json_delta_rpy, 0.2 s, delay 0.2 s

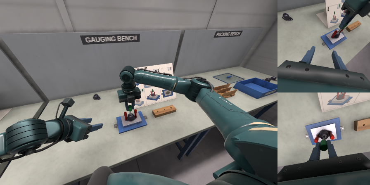R 483 -102 988, 1 1 -100, 0 -100 -1, 23. L 415 80 1016, 52 -50 -70, -70 -72 -1, 56. Base. Camera 112 -28 1375, 76 -26 -60, -32 -95 0

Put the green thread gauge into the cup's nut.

{"right": {"position": {"x": 0.1, "y": 0.5, "z": -7.0}, "grip": 0.00}}
